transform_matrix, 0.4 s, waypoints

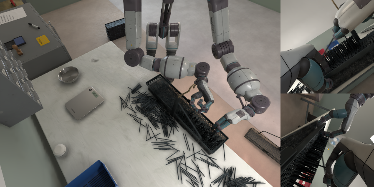R 636 142 135, 71 -68 -20, 70 72 4, 0, tips 24 48 133, 28 66 136, 9 55 82. L 704 284 52, 29 -50 -82, -42 70 -58, 19, tips 21 -38 153, 30 -78 155, 6 -78 155. Camera 1019 -136 886, -54 -3 -84, -4 100 -1
right matrix: -0.122 0.695 0.708 0.636 0.167 0.718 -0.676 0.142 -0.978 0.035 -0.204 0.135; gripper: 0.000; thumb: 0.024 0.048 0.133; index: 0.028 0.066 0.136; middle: 0.009 0.055 0.082
left matrix: -0.858 -0.420 0.295 0.704 -0.513 0.699 -0.498 0.284 0.004 -0.579 -0.815 0.052; gripper: 0.019; thumb: 0.021 -0.038 0.153; index: 0.030 -0.078 0.155; middle: 0.006 -0.078 0.155

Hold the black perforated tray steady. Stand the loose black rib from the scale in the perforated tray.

right matrix: -0.122 0.695 0.708 0.637 0.166 0.718 -0.676 0.142 -0.978 0.035 -0.203 0.132; thumb: 0.025 0.056 0.129; index: 0.029 0.059 0.133; middle: 0.009 0.056 0.079
left matrix: -0.859 -0.422 0.290 0.704 -0.512 0.700 -0.498 0.283 0.007 -0.576 -0.817 0.050; gripper: 0.016; thumb: 0.021 -0.040 0.153; middle: 0.007 -0.076 0.154
